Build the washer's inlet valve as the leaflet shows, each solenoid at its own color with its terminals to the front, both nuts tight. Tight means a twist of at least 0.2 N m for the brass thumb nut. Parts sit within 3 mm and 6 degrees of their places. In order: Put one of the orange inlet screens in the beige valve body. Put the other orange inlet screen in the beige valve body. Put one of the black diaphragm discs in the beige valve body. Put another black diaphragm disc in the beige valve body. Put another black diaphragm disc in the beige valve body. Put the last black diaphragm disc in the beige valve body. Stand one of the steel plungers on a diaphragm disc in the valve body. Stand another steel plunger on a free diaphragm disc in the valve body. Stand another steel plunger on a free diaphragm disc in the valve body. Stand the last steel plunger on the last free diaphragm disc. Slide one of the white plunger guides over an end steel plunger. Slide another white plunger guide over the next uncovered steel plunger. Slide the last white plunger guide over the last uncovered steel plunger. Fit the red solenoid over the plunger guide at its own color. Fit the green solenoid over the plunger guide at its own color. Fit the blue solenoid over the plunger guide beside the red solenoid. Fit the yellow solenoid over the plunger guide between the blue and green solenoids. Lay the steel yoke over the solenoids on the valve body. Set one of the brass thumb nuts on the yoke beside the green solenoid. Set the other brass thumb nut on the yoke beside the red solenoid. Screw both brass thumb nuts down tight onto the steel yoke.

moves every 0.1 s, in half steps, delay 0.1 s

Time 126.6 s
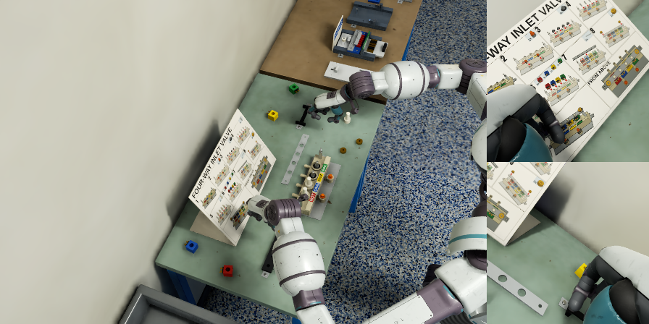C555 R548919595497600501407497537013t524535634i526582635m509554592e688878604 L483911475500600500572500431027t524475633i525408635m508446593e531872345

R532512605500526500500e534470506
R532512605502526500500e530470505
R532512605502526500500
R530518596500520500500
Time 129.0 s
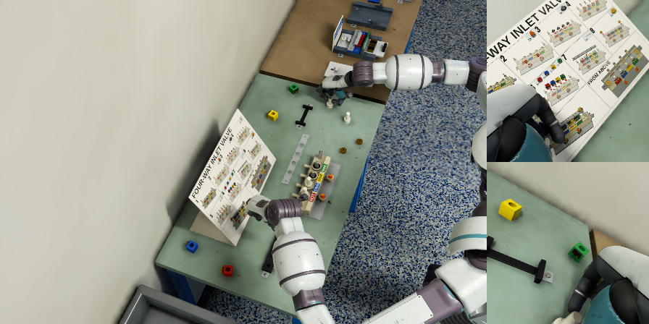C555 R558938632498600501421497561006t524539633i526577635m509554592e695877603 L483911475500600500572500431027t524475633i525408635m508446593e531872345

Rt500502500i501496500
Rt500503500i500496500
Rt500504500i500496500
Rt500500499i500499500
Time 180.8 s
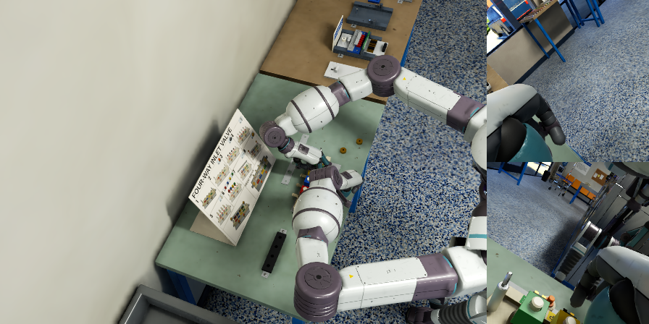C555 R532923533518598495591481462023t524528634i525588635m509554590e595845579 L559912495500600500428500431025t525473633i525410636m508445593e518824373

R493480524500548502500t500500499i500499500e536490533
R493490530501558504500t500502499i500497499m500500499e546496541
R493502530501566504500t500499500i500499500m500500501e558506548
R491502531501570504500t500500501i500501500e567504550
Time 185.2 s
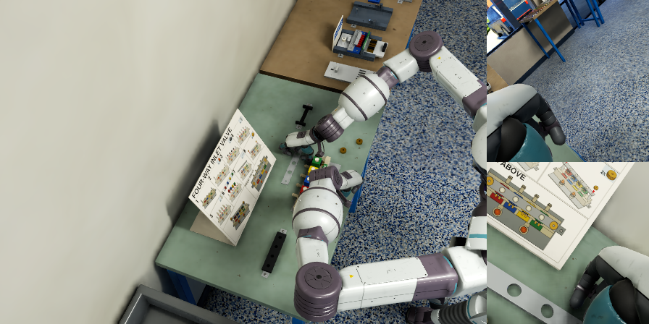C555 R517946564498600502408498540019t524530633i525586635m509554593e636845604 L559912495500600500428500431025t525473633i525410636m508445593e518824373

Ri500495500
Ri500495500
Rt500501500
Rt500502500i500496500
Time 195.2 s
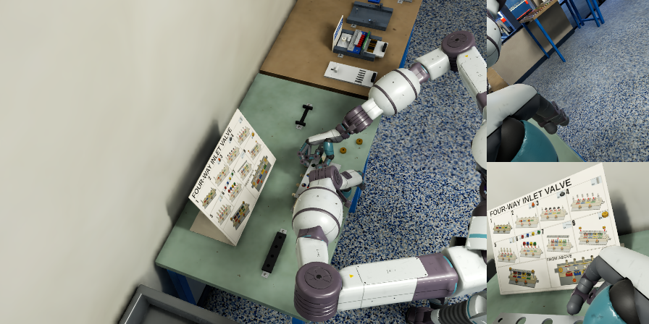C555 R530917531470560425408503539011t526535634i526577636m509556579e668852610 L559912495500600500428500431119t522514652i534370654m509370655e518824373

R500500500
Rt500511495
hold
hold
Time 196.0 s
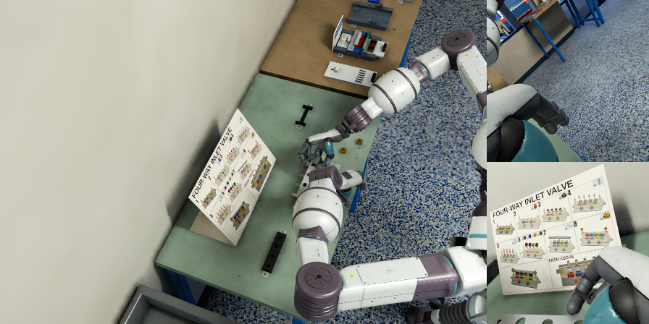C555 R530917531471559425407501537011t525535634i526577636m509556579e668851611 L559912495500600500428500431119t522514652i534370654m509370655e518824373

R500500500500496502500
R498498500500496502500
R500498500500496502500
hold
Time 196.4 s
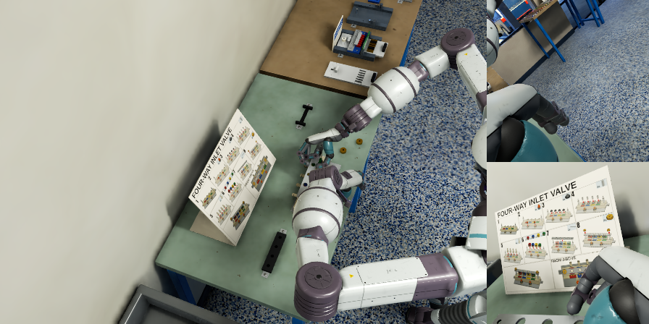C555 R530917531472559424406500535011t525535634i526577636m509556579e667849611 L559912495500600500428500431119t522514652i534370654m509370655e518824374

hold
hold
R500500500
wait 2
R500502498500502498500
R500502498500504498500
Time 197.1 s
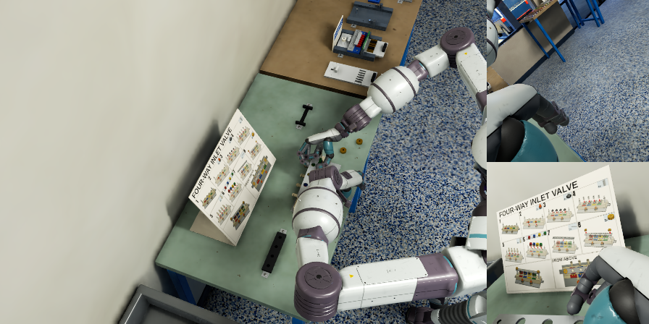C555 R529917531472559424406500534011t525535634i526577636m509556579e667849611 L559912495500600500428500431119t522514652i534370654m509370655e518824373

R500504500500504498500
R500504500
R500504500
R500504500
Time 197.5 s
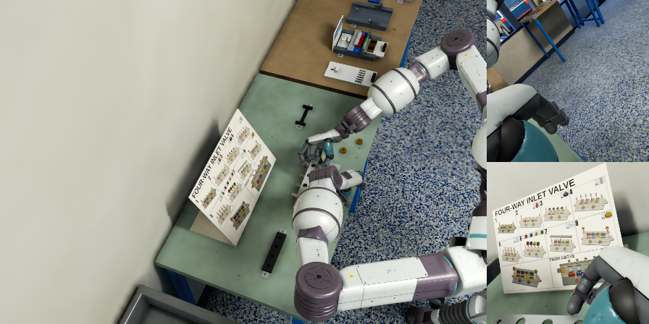C555 R529918531471559425407501536011t525535634i526577636m509556579e667851610 L559912495500600500428500431119t522514652i534370654m509370655e518824373

R500506500
R502508500
R502506500
R500506500
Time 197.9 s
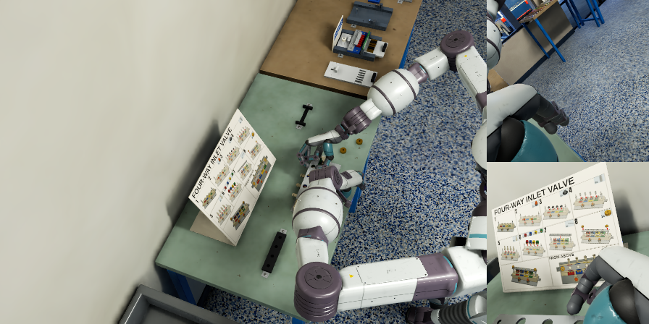C555 R530919531471559425407501536011t525535634i526577636m509556579e667852610 L559912495500600500428500431119t522514652i534370654m509370655e518824373

hold
hold
hold
R500502500
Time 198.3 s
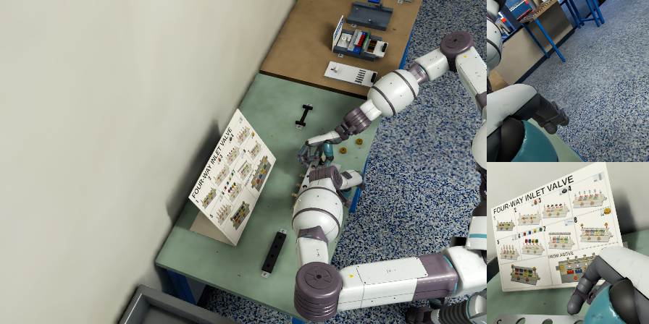C555 R529920531471559424407501536011t525535634i526577636m509556579e667853610 L559912495500600500428500431119t522514652i534370654m509370655e518824373

R500504500
R502510500
R502514500
R500516500
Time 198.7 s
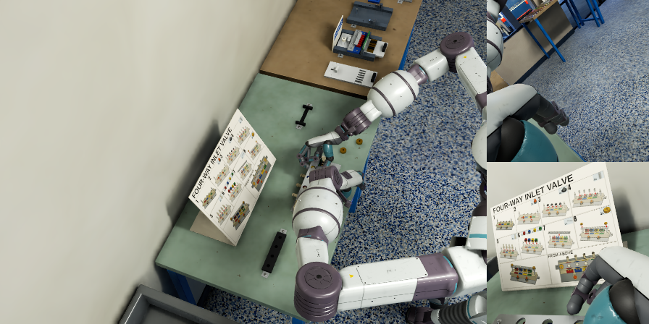C555 R530922531471559425407501536011t525535634i526577636m509556579e667854610 L559912495500600500428500431119t522514652i534370654m509370655e518824373

R500514500
R500510500
R500508500
hold
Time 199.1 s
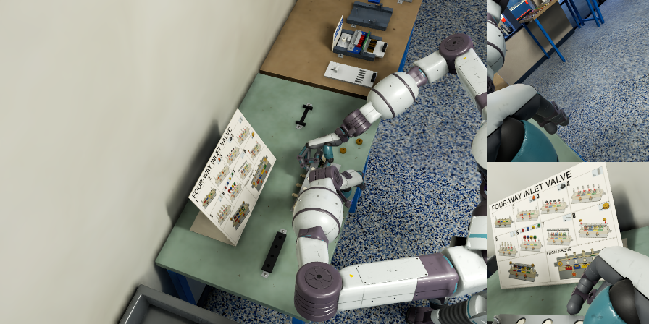C555 R530923531471559425407501536011t525535634i526578636m509556578e667855610 L559912495500600500428500431119t522514652i534370654m509370655e518824374

R500508500
hold
Rt499511496
Rt499508497i501492496
R500504500t500503499i501497499
R500500500t500499500i500501500
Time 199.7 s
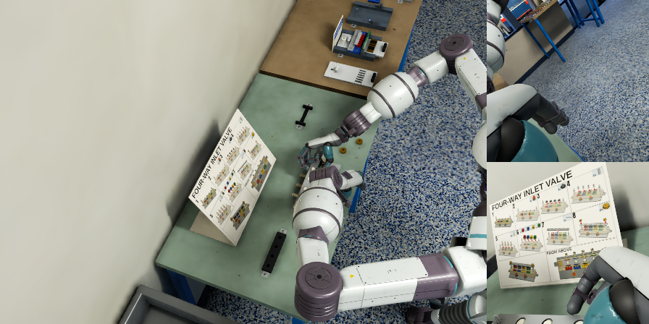C555 R530923531471559425407501536011t525535634i526578636m509556578e667855610 L559912495500600500428500431119t522514652i534370654m509370655e518824374

hold
R500500500500500500500t500498500i500502500
hold
Rt500496500i499503500
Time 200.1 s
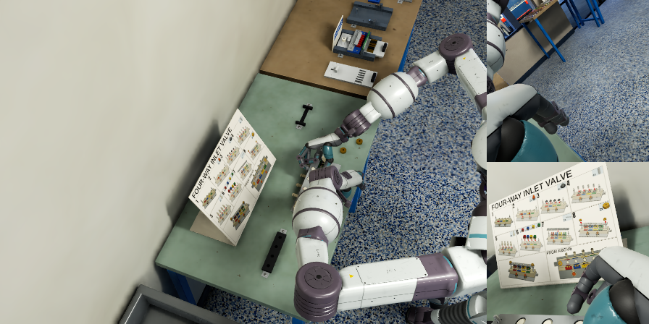C555 R529923531471559425407501536013t525534634i527579636m509556578e667855610 L559912495500600500428500431119t522514652i534370654m509370655e518824373

Rt500494500i499508499m500499506
R500498500t499496500m500500507
R500488500502500500500t499499500m500500507
R500476502508498498500m500500507
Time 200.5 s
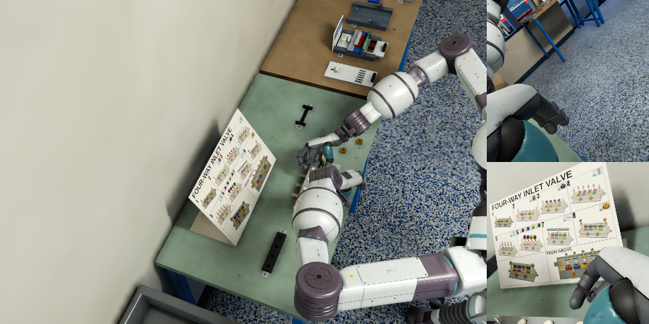C555 R530923531471559425407501536022t525529634i526586635m509555584e667855610 L559912495500600500428500431119t522514652i534370654m509370655e518824373

R499472504519492494500m500500506
R499470506530488489500m500499505e472428504
R503470512544484486500e476440501
R508474517556480483500m500500502
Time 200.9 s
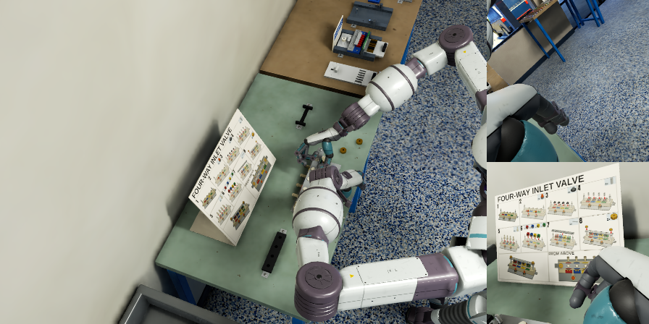C555 R530917533480575437404500529021t524530633i526587635m509554592e663843611 L559912495500600500428500431119t522514652i534370654m509370655e518824374

R509472521564478483500
R509476521567478487500
R509480522565478489500
R509486521559480490500e459454491
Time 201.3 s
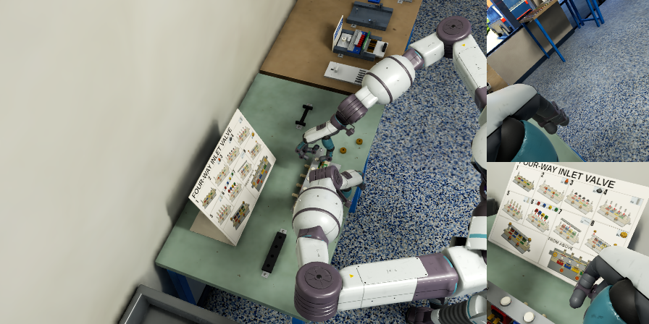C555 R533914539496596474401499514021t524530634i526587635m509555593e656833610 L559912495500600500428500431119t522514652i534370654m509370655e518824374

R508488519548484493500e467462491
R508492517534490496500e480476494
R507494515520494499500e493486497
hold
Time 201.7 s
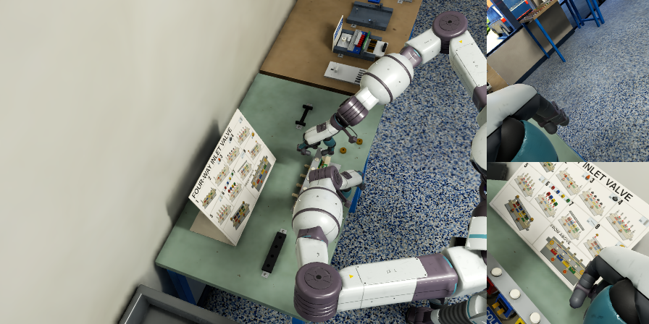C555 R535912544499600499400500505021t524530634i526587635m509555593e652827609 L559912495500600500428500431119t522514652i534370654m509370655e518824373

hold
hold
hold
hold
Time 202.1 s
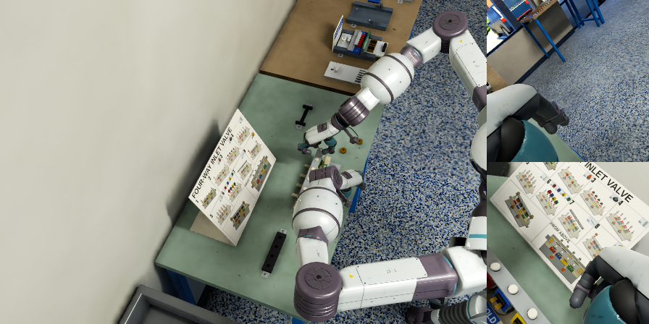C555 R535912544500600500400500505021t524530634i526587635m509555593e652827609 L559912495500600500428500431119t522514652i534370654m509370655e518824373

hold
Rt500498504i499503506m499500504
Rt500488514i500516516m498505524
Rt501471519i502531519m498523548
Rt499464514i505532512m500559553
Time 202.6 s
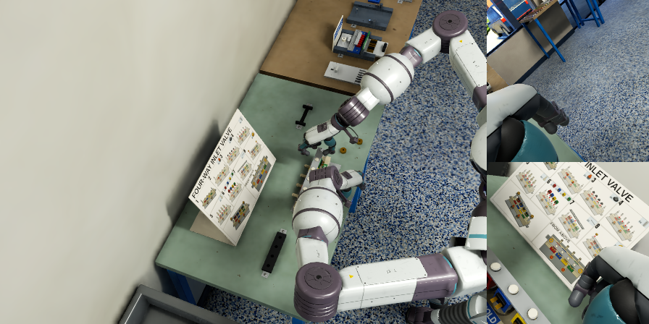C555 R535912544500600500400500505046t525516648i525606652m507559620e652827609 L559912495500600500428500431119t522514652i534370654m509370655e518824373

Rt498470504i507523502m502569535
Rt497484498i506507499m502544511
Ri504504499m502523500
hold
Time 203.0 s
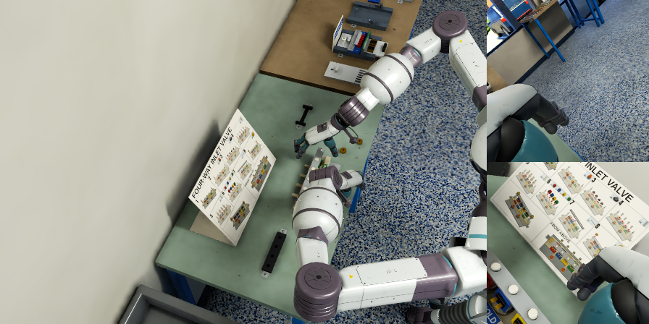C555 R535912544500600500400500505119t522487652i533627654m509624654e652827609 L559912495500600500428500431119t522514652i534370654m509370655e518824373

Rm500506500
hold
hold
R500492502t500508502i500499500m500498500
R501484506t500511502i500495501m500495500
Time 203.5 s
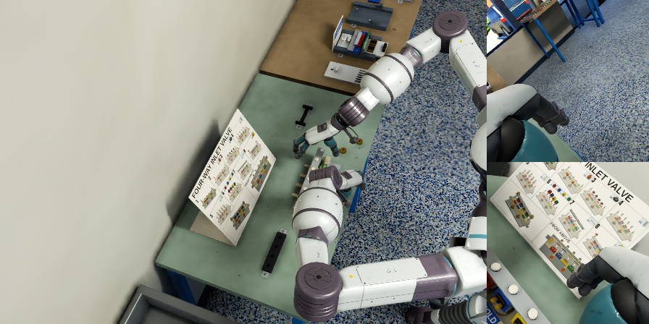C555 R535912544500600500400500505119t521488652i533629654m509630654e652827609 L559912495500600500428500431119t522514652i534370654m509370655e518824373

R502482516500498500500t500513502i500493501m500492500
R504488526t500512500i500491500m500490500
R507496539500498500500t500511500i500490500m500489500
R509504549500496500500t500510500i500490500m500489500
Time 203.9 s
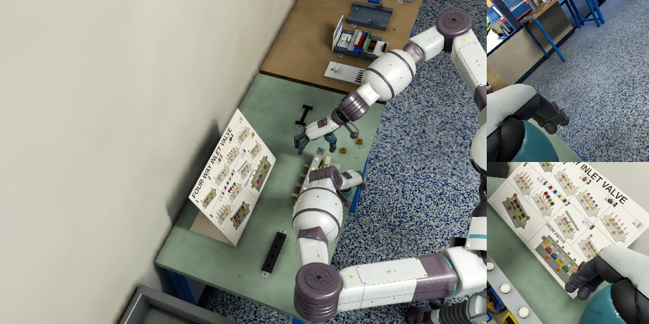C555 R536909549499600500400499504093t522504653i533618655m509618654e657826610 L559912495500600500428500431119t522514652i534370654m509370655e518824373

R511512557500496500500t500509500i500490500m500489500
R514516560500496500500t500510500i500490500m500489500e540504505
R522520559500496502500t500511500i500489500m500489500e544506504
R531520552500494502500t500509500i500489500m500489500
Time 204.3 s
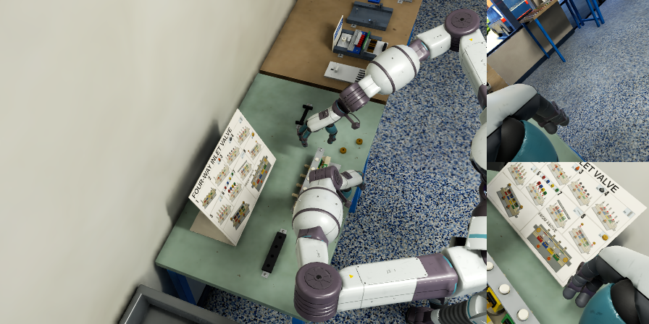C555 R538911561499600500400499500068t522516654i533604655m509604654e665827611 L559911495500600500428500431119t522514652i534370654m509370655e518824373

R546528547500494500500t500508500i500489500m500489500
R551522544500494502500t500508500i500489500m500489500
R558522538t500508500i500489500m500489500
R562524531498496500500t500499500i500499500m500499500
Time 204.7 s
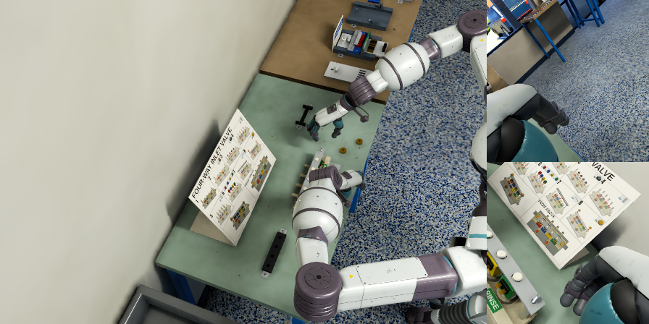C555 R547916569498600501400498497047t522525654i533592655m509592654e676830612 L559912495500600500428500431119t522514652i534370654m509370655e518824373

R565522526498494500500t500506499i500496499m500496499
R565522522500494500500t500501500i500497500m500497500
R566522520500494500500t500504500i500495500
R568522517500494500500t500504499i500498500m500498500
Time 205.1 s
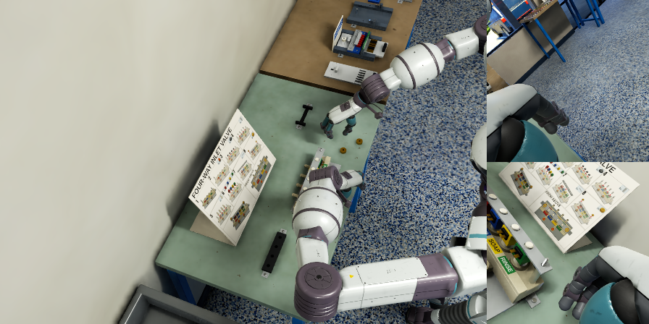C555 R562921575497600500400497492037t522529653i533586655m509586654e695835611 L559912495500600500428500431119t522514652i534370654m509370655e518824373

R568522519500494500500t500501500m500499500
R566524518500494500500t500503500i500498500m500498500
R559524515t500507499i500496499m500496499
R550524513498496500500t500499500i501500500m501500500
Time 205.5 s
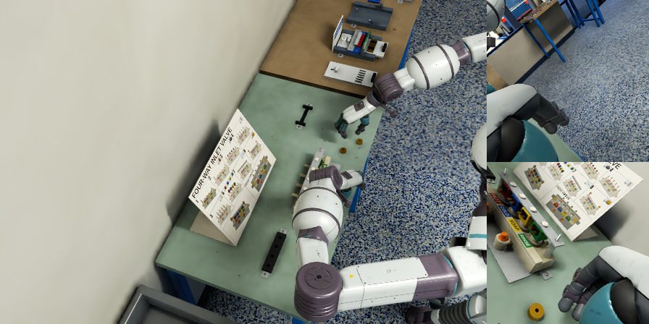C555 R576926579496600500401496489030t522533653i533583654m509584654e710839607 L559912495500600500428500431119t522514652i534370654m509370655e518824373

R542526511m500501500
R531526509
R519522504i500501500
R511516502
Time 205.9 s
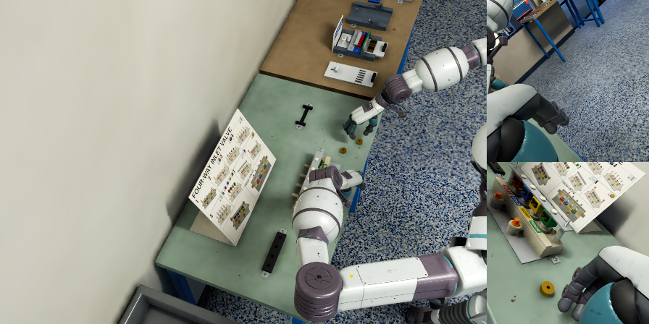C555 R583931580496600499401496487034t522531653i534585654m509585654e716840605 L559912495500600500428500431119t522514652i534370654m509370655e518824373

R504510501
hold
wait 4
R498500500
hold
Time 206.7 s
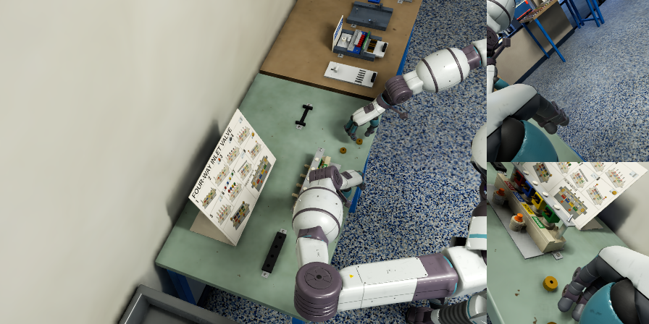C555 R583932580496600499401496487034t521531653i534585654m509585654e716840605 L559912495500600500428500431119t522514652i534370654m509370655e518824373

hold
hold
R500504498
R499510496
R499518494502500500500
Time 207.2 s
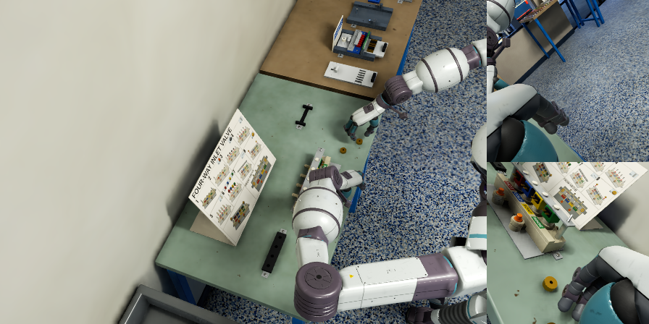C555 R583933580496600499401496488034t521531653i534585654m509585654e716840605 L559912495500600500428500431119t522514652i534370654m509370655e518824373

R498520492
R498522492
R499522494
R499518496
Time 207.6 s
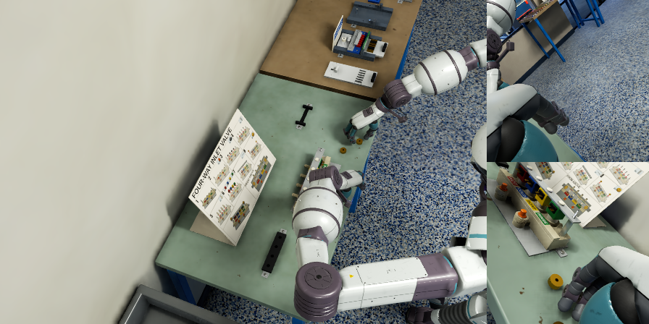C555 R583937579497600500401497488034t521531653i534585654m509585654e713841606 L559912495500600500428500431119t522514652i534370654m509370655e518824373

R500514498t500502500i500499500m500499500
R500510500t500505500i500496500m500496500
R500508500
Rt500504500i500496500m500496500
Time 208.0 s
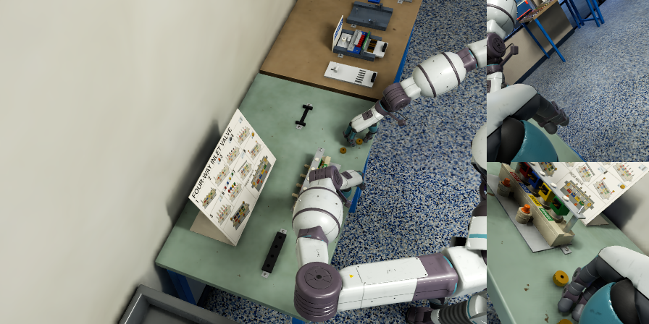C555 R583940579497600500401497488029t522533653i534583654m509582654e712841607 L559912495500600500428500431119t522514652i534370654m509370655e518824373

Rt500504500i500496500m500496500
Ri500496500m500496500
Rt500504500i500496500m500496500
Rt500501500i500496500m500496500
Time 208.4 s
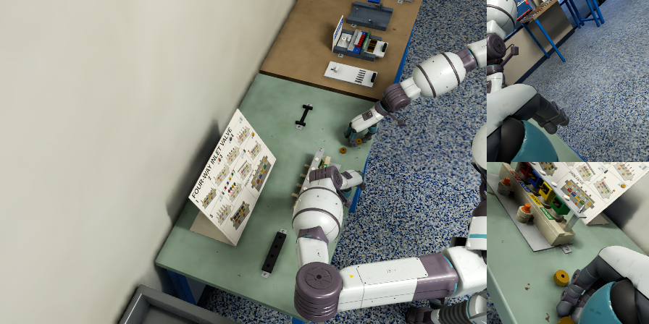C555 R583940578497600500401497488021t522537653i534578654m509578654e712841607 L559912495500600500428500431119t522514652i534370654m509370655e518824373

Rt500499500i500496500m500501500
Ri500496500
Ri500495500
Rt500505499i499499499m500497499
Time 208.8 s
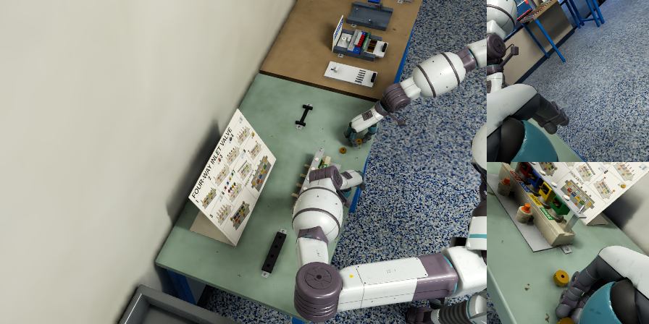C555 R583940578497600500401497487019t522536653i534574655m509578654e712841607 L559912495500600500428500431119t522514652i534370654m509370655e518824373

Rt501512497i499498498m500494498
R500498502t501518495i498496498m500491497
R498484500500498500500t501517495i499494498
R495464497500496500500i499493498m499491497
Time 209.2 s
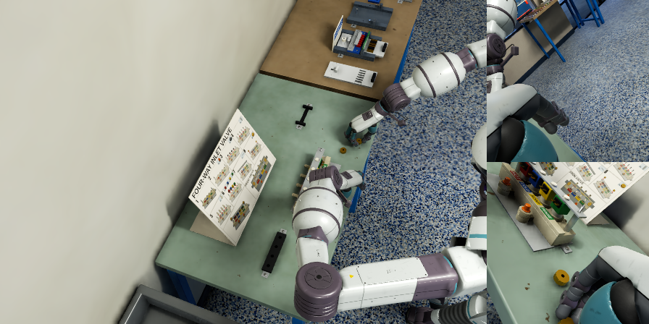C555 R583940579497600500401497487015t522540653i533573654m509577654e713841607 L559912495500600500428500431119t522514652i534370654m509370655e518824373

R485446489500488500500
R471434482500478500500
R451430474500468500500
R437436465500464500500
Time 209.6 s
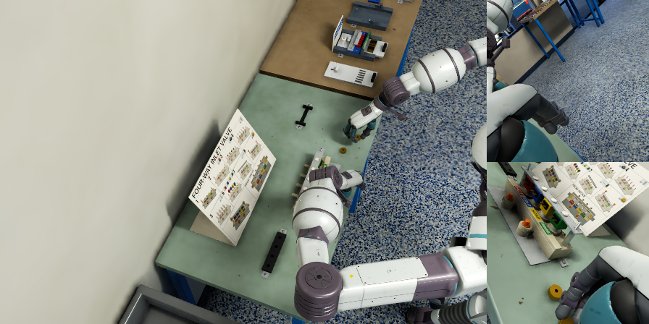C555 R579928576496600500403496476015t522540653i534573654m509577654e710839607 L559911495500600500428500431119t522514652i534370654m509370655e518824373

R427444459500462500500e414476520
R422450456500462500500e404472518
R420456455500462500500e393470514
R419462453500462500500
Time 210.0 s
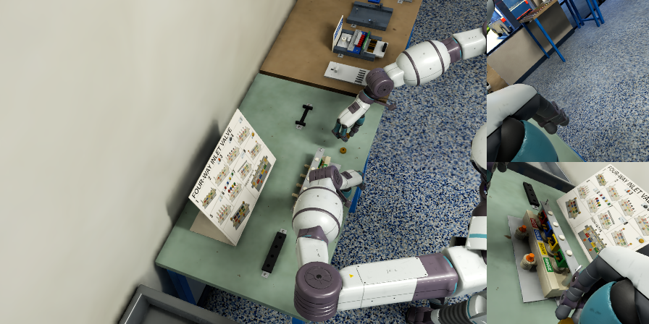C555 R563917568496600499413496451015t522540653i534573654m509577654e690834611 L559912495500600500428500431119t522514652i534370654m509370655e518824374

R420464455500464502500
R425466458500466502500
R436480463500474500500
R448492469500484500500
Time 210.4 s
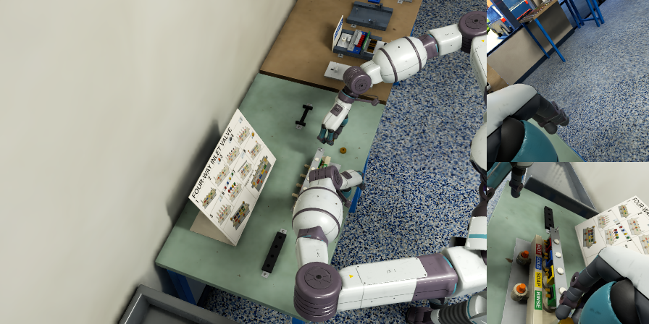C555 R547909558496600499428496430015t522540653i534573654m509577654e669831611 L559912495500600500428500431119t522514652i534370654m509370655e518824373

R467506481500492502500
R484516491
R496514499
hold
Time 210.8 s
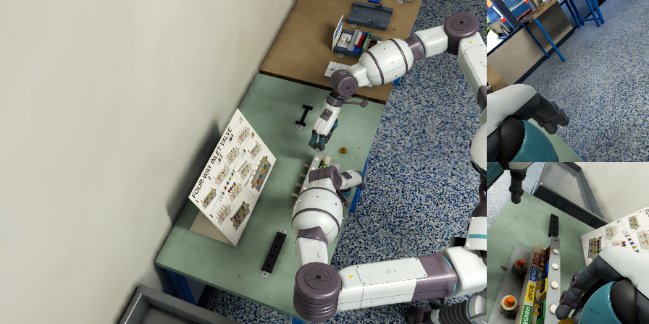C555 R541911555495600498432496426015t522540653i534573654m509577654e663832611 L559912495500600500428500431119t522514652i534370654m509370655e518824373

hold
hold
R500504502t500515496i499494498m500491496
R502506502
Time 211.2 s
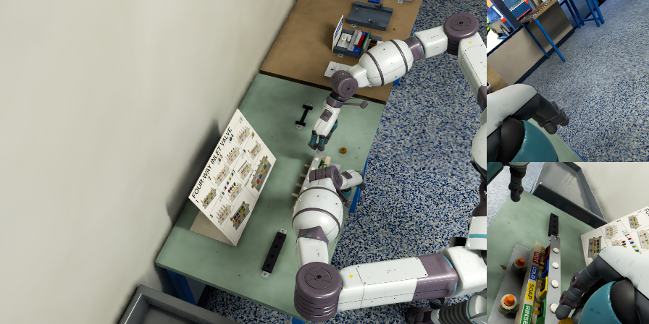C555 R541911555495600498432495427015t522540653i534573654m509577654e663832611 L559912495500600500428500431119t522514652i534370654m509370655e518824373

R502508502e498494498
R500508502e496494499
R500508500e496498499
R502512500502500500500e498506500
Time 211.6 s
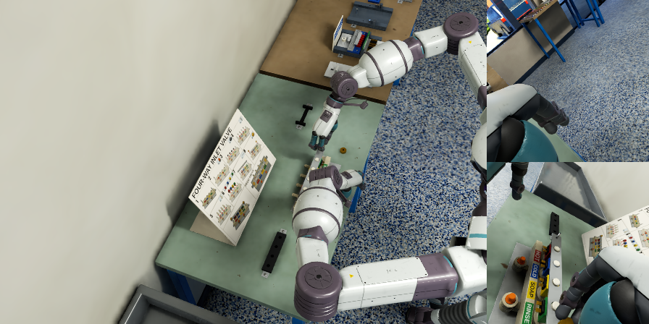C555 R541913555495600498432495427015t522539653i534572654m509577654e663832611 L559912495500600500428500431119t522514652i534370654m509370655e518824374

R498504500e500502500
R500508500e496502499
R500510500
R502516500
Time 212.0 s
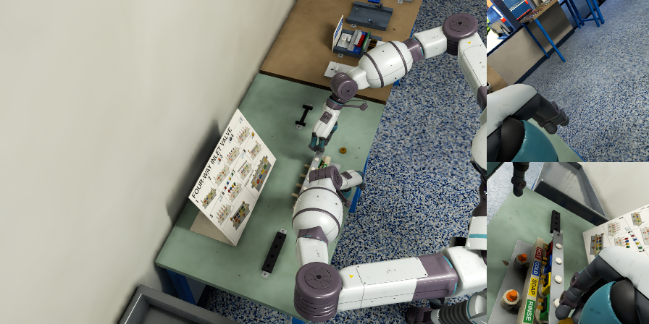C555 R541915555495600499432496427015t522539653i534572654m509577654e663832611 L559911495500600500428500431119t522514652i534370654m509370655e518824373

R500516500
R500512500t499512496i499496499m499492497
R500508500t499510497i499498499m500493497
hold
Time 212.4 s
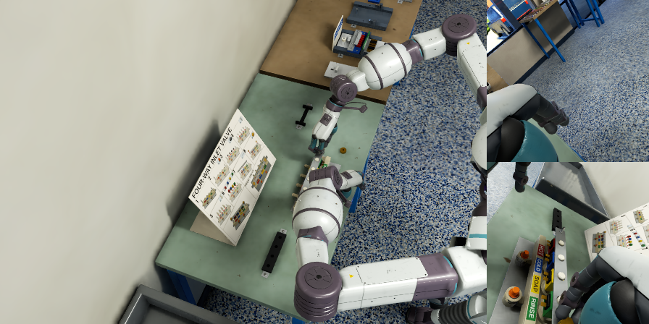C555 R541918555495600499432496427015t522540653i534573654m509577654e662833611 L559912495500600500428500431119t522514652i534370654m509370655e518824373

R500502500m500493497
Ri500497499
hold
Rt499512497i500496499m499492497
Rt500509497i499497499m499494497
R500500500t500503499i500499500m500498499
Rt500499500i500501500m501500500 L500500502t500496501i500502501m500502500
R500498500m501501500 L500502508t500493502i500505501m500505500
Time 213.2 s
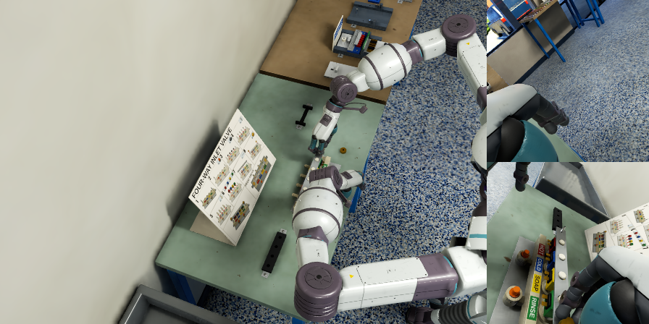C555 R541918555495600499432496427016t521539653i534573654m509578654e662833611 L559912495500600500428500431119t522514652i534370654m509370655e518824374

Rt500499500i500501500m500501500 L501502514t499490501i500508501m500508500
Ri500502500m500501500 L501504522500498500500t499489501i500509500m500510500
Rt500497500i500503500m500503500 L501506531500496500500t500490500i500510500m500511500
Rt500494500i500508500m500506500 L503508538500492500500i500510500m500511500
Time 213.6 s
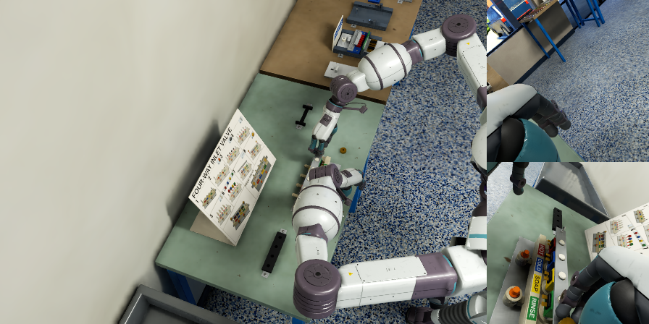C555 R541918555495600499432496427020t521537653i534575654m509579654e662833611 L559912498500600500428500430102t521503654i534381655m509380654e517825378

R500498500t500495500m500505500 L504510546500490500500i500510500m500511500e495492542
R500486500i500506501m500502500 L504510552500486500500t500499498i500510500m500511500e496488552
R500474502500502500500 L505510558502484500500t500496499i500510500m500511500e497488550
R499466513500510500500 L505514558502484500500t500492500i500511500m500511500e498490554
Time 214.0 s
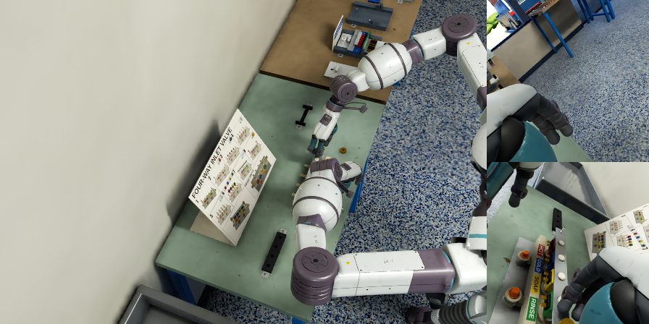C555 R541916555495600499432496427031t521532653i534583654m509584654e663833611 L560914508500600500434500425082t522497653i534394655m509394654e516823388

R495462524500518500500 L504510561502482500500t500490500i500511500m500511500e501484557
R495470532500526498500 L506516560502482500500t499489500i500511500m500511500e501486559
R493470541500532498500 L506512562502482500500t500489500i500511500m500511500
R492474545500536498500 L506512560502484502500t500489500i500506500m500505500
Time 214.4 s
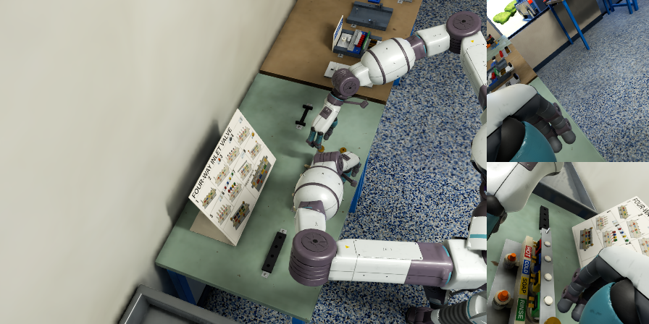C555 R540909560496600500422497437032t521532653i534584655m509584654e667829611 L561917521501600500444501417056t521485653i534408655m509408655e516820401

R490478547500538498500e518482500 L506512560502484502500t500489500i500505500m500505500e508478564
R489478550500538500500e516480498 L504512561502482500500t500490500e511476567
R491478549500538500500 L504512563502482500500t500499499i500504499m500503499e514474569
R491482549500538498500 L504514561502482500500t500501500i500501500m500501500e519470572
